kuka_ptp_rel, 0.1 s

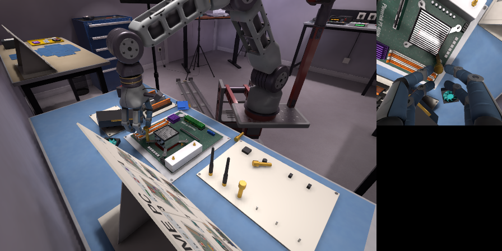R joints 57 35 79 0 66 -42, 667 -531 77, 1 0 -100, 96 -27 1, 19, tips 18 -18 146, 18 18 147, -18 17 146, -18 -17 146. Torso joints 260. Base. Camera 1159 -365 439, -81 -1 -59, -1 100 -1

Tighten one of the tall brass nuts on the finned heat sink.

PTP_REL {A1 -0.30, A2 0.29, A3 -0.54, A4 0.03, A5 0.31, A6 -11.90}
GRIP(19.1)
